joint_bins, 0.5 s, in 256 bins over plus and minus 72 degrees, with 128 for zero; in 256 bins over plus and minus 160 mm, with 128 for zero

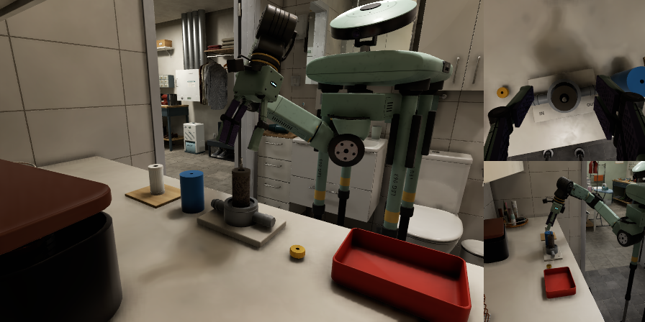R joints 63 115 -59 106 -76 96 53, 706 -18 196, 41 -2 -91, -4 -100 0, 70. Torso joints 601. Base. Camera 1092 362 297, -69 -67 -26, -70 72 0

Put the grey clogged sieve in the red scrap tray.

131 121 121 141 121 120 134 111 128 128 128 128
